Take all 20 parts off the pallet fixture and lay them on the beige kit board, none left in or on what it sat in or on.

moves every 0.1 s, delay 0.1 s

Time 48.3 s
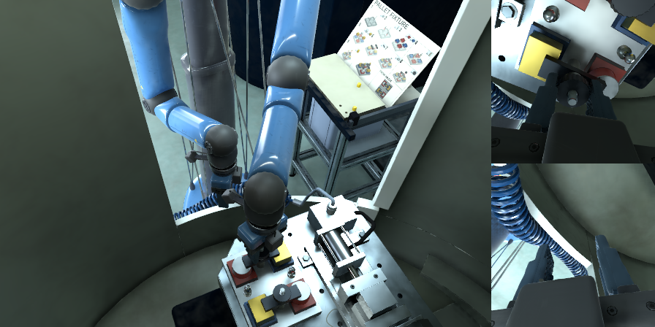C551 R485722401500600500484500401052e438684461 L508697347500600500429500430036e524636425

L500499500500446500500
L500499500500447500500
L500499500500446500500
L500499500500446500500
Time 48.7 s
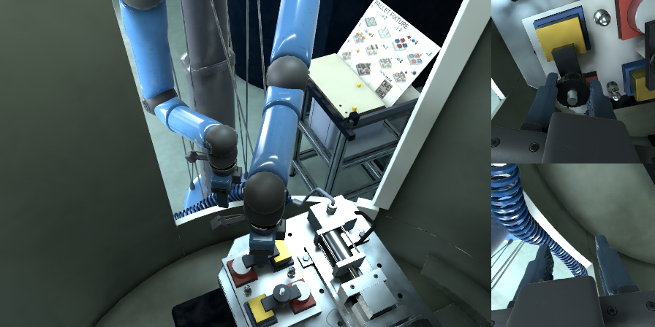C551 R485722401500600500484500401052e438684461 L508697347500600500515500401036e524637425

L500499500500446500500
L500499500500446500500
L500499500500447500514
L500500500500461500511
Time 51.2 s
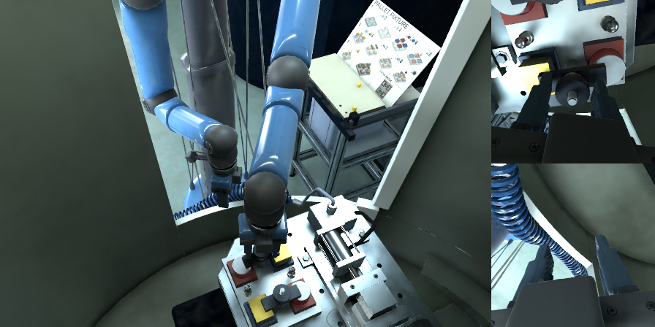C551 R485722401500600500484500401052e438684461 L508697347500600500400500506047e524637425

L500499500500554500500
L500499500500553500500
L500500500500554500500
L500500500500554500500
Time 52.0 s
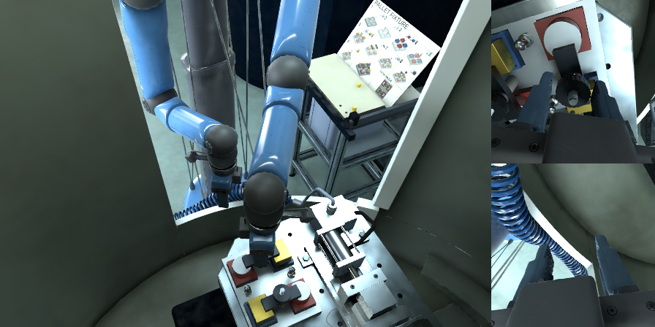C551 R485722401500600500484500401052e438684461 L508697347500600500516500599047e524636425

L500500500500554500500
L500500500500554500500
L500500500500539500500
L500500500500517500500
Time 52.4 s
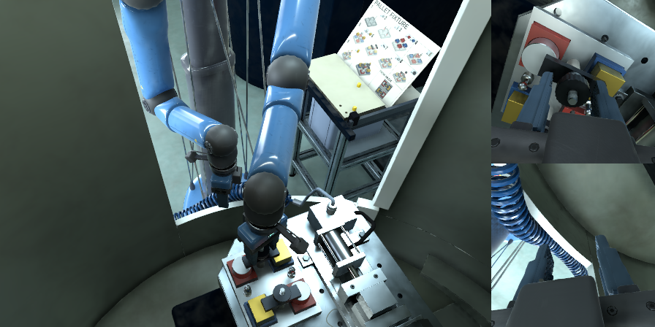C551 R485722401500600500484500401052e438684461 L508697347500600500587500549047e524636425

hold
hold
hold
L500499500499500500478
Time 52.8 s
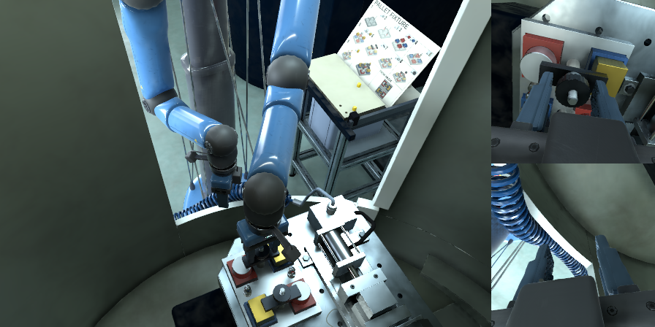C551 R485722401500600500484500401052e438684461 L508697347500600500591500542047e524636425

hold
hold
hold
hold
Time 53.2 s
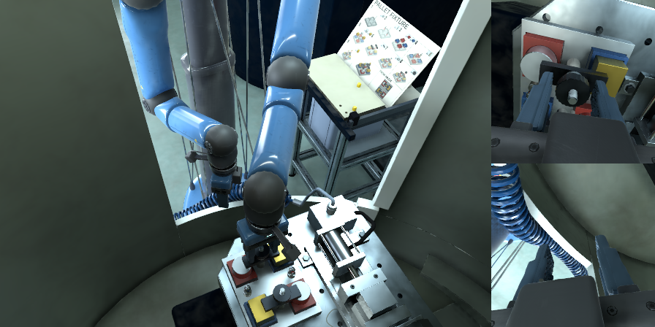C551 R485722401500600500484500401052e438684461 L508697347500600499591500542041e524637425

hold
hold
L500500500500486500500
L500500500500464500500
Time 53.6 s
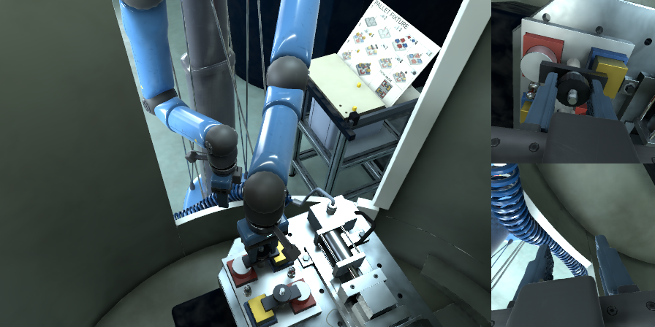C551 R485722401500600500484500401052e438684461 L508697347500600499590500544036e524637425

L499500500500451500500
L499500500500448500500
L499500500500448500500
L499500500500447500500
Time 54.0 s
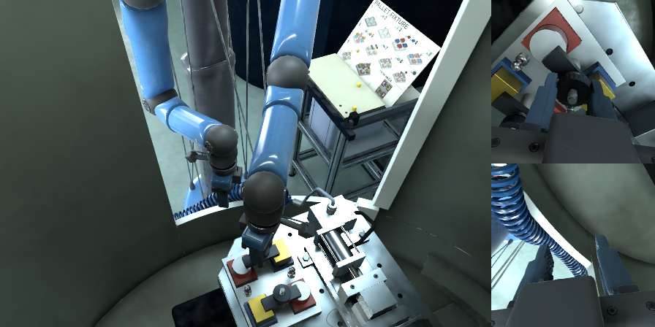C551 R485721401500600500484500401052e438684461 L508697347500600500536500593036e523637425

L499500500500447500500
L499500500500447500500
L499500500500447501500
L499500500500448501500
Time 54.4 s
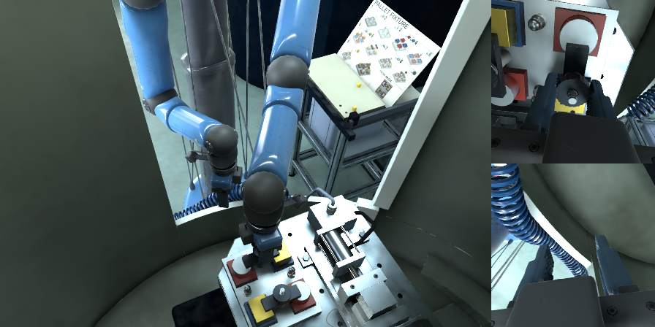C551 R485721401500600500484500401052e438684461 L508697347500600500457500590036e523636425

L499500500500448500500
L499500500500447500500
L499500500500447500500
L500500499500447500500
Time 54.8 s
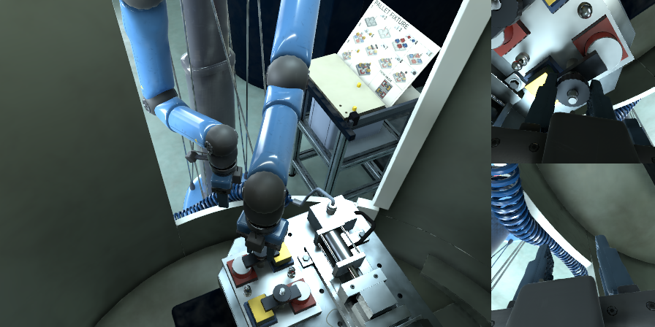C551 R485721401500600500484500401052e438684461 L508697347500600500405500531036e523636425

L500500499500447500500
L500500499500447500500
L500500499500448500500
L500500500500448500500
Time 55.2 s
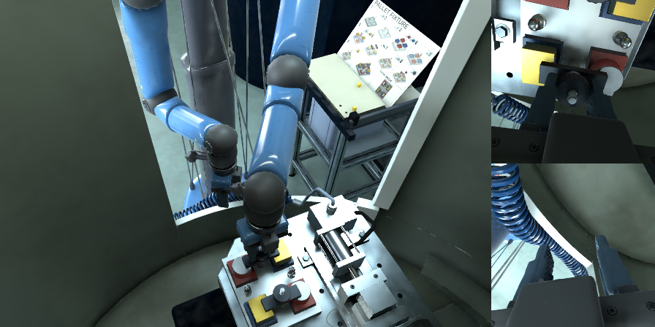C551 R485721401500600500484500401052e438684462 L508697347500600500412500452036e524636425

L500498500499461500500
L500496500500483500500
L500496500
L500497500
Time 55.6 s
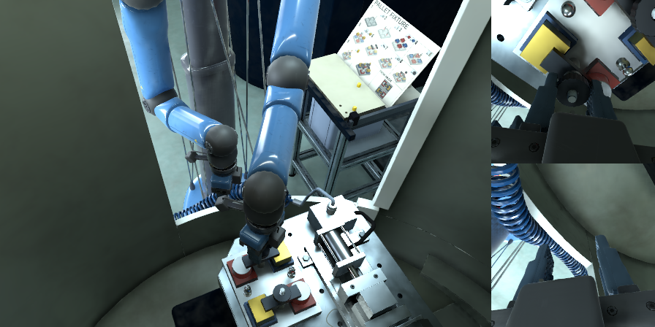C551 R485722401500600500484500401052e438684461 L508696347500600500442500418036e524636425

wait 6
L500499500
hold
hold
L500493500
L500487500
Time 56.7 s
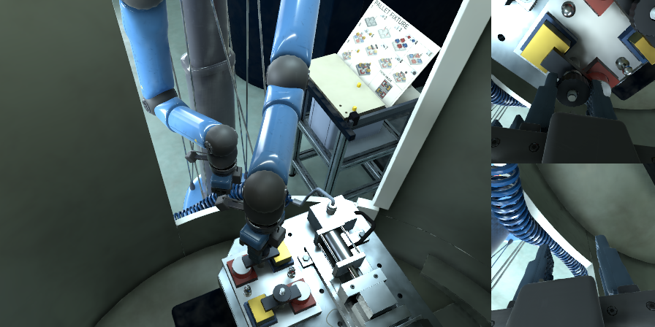C551 R485722401500600500484500401052e438684461 L508695347500600501442500419036e524636425

L499478500
L500470501
L503468506499502500500
L507473513498504500500
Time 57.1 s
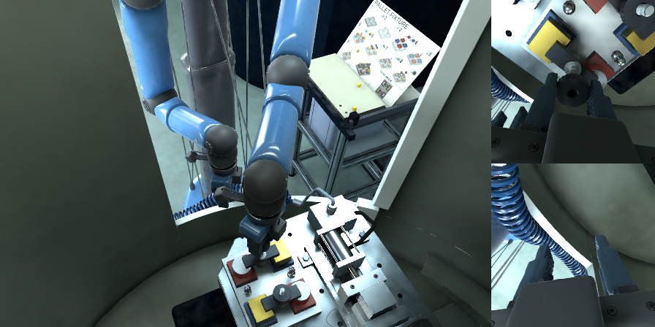C551 R485722401500600500484500401052e438684461 L508686347500600500442500419036e523635425

L511485519495506500500
L514495523491507501500
L515500526488508501500
L515500528486508501500
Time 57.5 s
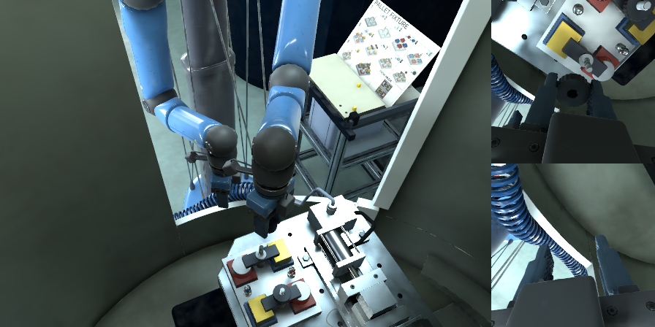C551 R485722401500600501484501401052e438684461 L512678354499600491435492424036e526649433

L517500531486509499500
L520500535486511498500
R501498498500501500500 L522503540488512497500
R502496495499503499500 L523506544491513495500
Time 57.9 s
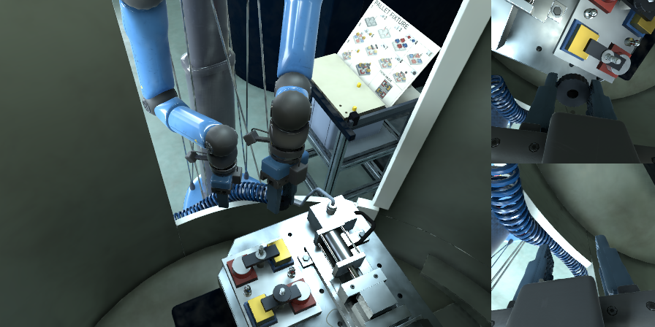C551 R485722401500600501484501401052e438684461 L520678368496595470425477438036e532667451

R504492490497506498500 L522513545495513493500
R507487484496509497500 L520521545499513493500
R510483478495512496500 L517528543504514493500
R512480474494515495500 L514535540508514493500
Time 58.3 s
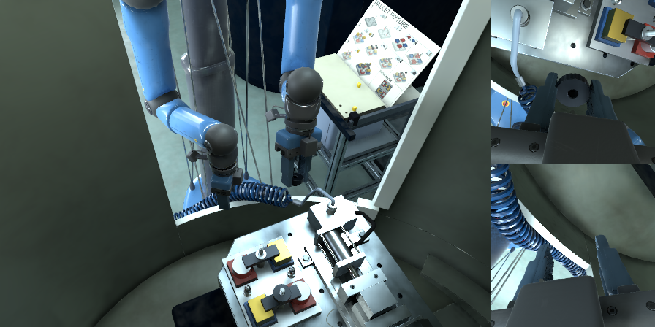C551 R487718397503600497476498403052e440685459 L529683387497592462413479456036e537679472

R512478471494517494500 L512539538510513494500
R512478470495517494500 L511540538511513495500
R513478470496516494500 L511539537512513496500
R513479470496516494500 L511538537512513496500
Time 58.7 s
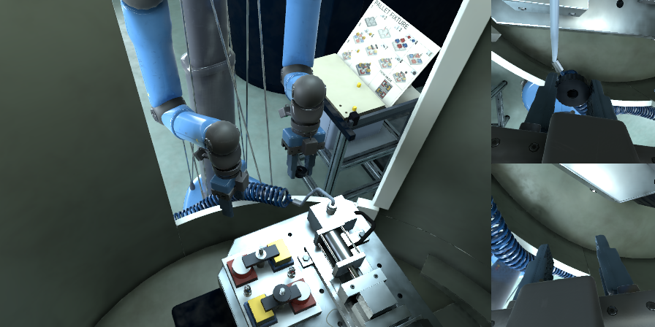C551 R493707383510599486449493414052e448685448 L536702407499597477403493476036e539684491

R514481469497517494500 L509534534511512497500
R514483467498518494500 L508530529510510499500
R514485466500518495500 L506522521508507500500
R515488464501518496500 L503514514505505500500
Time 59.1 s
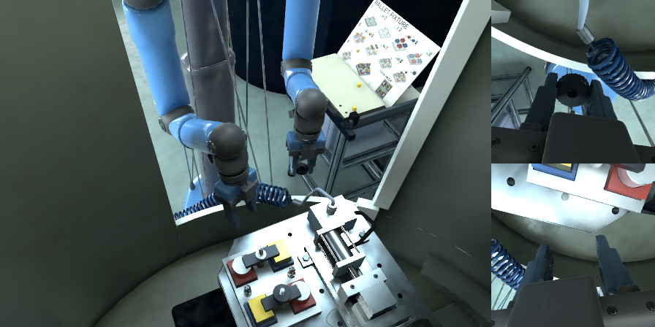C551 R499700370514597480430495428052e453684440 L540715419500600492400499491036e539685499

R515490463502517497500 L502507507502503499500
R514491464504517498500
R514492465505518499500
R514492466505517499500
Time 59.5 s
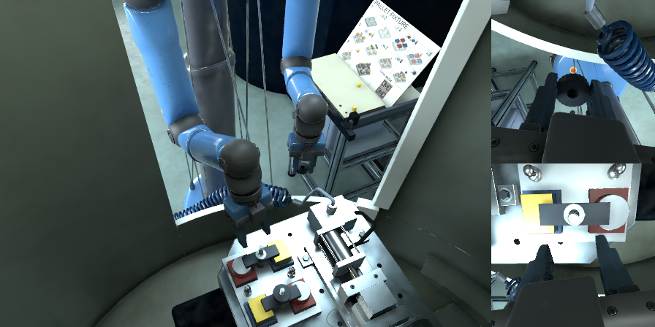C551 R505695354512597481413501450052e462679424 L541720423500600496400500496036e539685502

R514492467505517500500
R513492468506517501500
R513492469507516502500
R512492470508516502500
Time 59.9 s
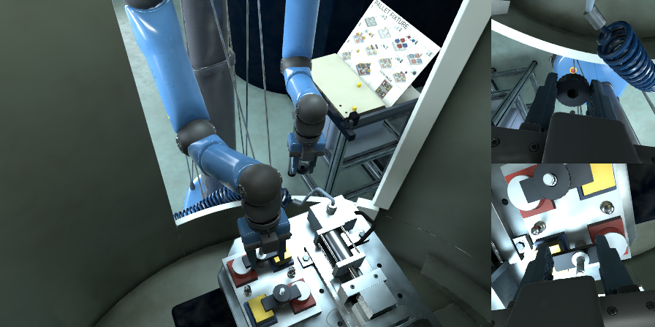C551 R511692339507599487403504475052e471669408 L541720423500600496400500496036e539685502

R512494471508515503500
R512495472507514503500
R508503480505511502500
R503516491502505501500
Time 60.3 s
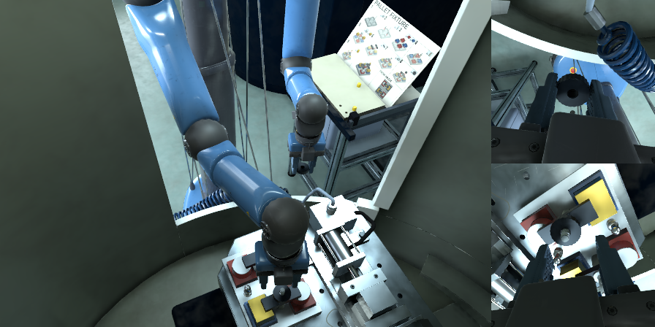C551 R517690325501600499400501499052e478654393 L541720423500600496400500496036e539685502

R501519498
R500514500499500500500
R499508501
hold
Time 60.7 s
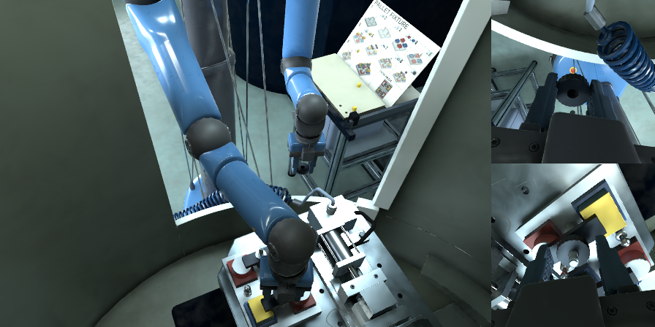C551 R518696323500600500400500504052e479652391 L541720423500600496400500496036e539685502

hold
hold
hold
hold
R500499499
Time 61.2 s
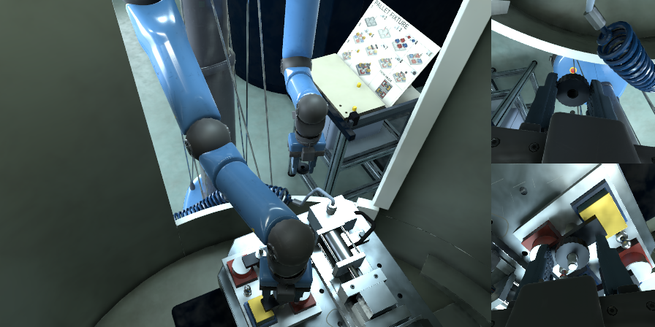C551 R518697323500600500400500504052e479652392 L541720423500600496400500496036e539685502

hold
hold
R499500501500500500473
hold
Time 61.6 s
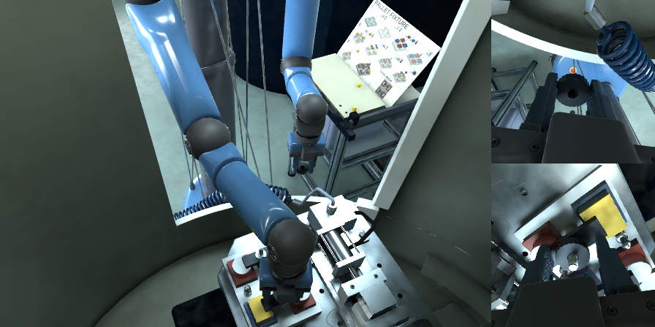C551 R518697323500600500400500504052e479652391 L541720423500600496400500496036e539685502

hold
R500499500
hold
hold
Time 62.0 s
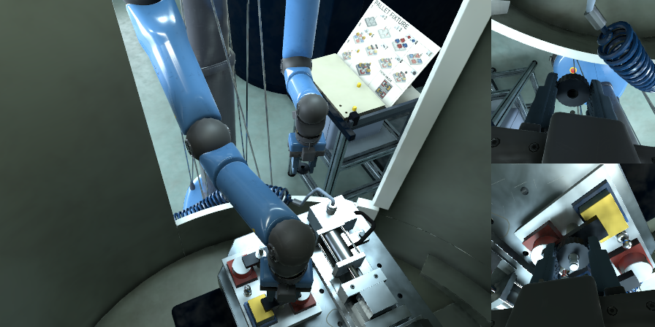C551 R518697323500600500400500504035e479652391 L541720423500600496400500496036e539685502

hold
R499499500500487500500
R499499500500467500500
R498499500500454500500
R498499500500450500500
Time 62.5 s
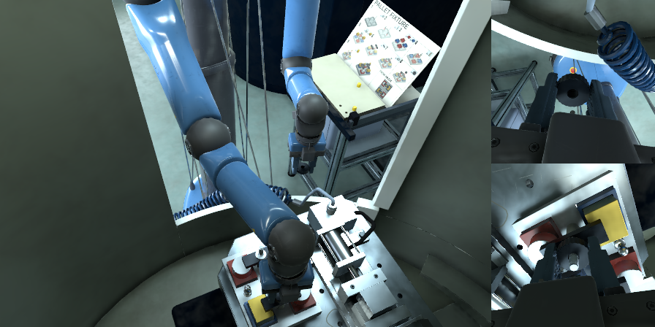C551 R518697323500600500404500471035e479652391 L541720423500600496400500496036e539685502

R498499500500450500500
R498499500500450500500
R498499500500450500500
R498499500500450500500
